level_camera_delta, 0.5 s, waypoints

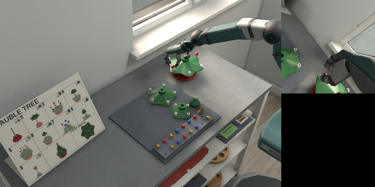R 163 1074 1368, -2 100 5, -83 -5 56, 25, tips 16 27 124, 24 66 125, 6 67 125. Camera 1195, 0 68 73, 100 0 0

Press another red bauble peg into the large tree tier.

R517513317498471497501t500500500i500500500m500500500
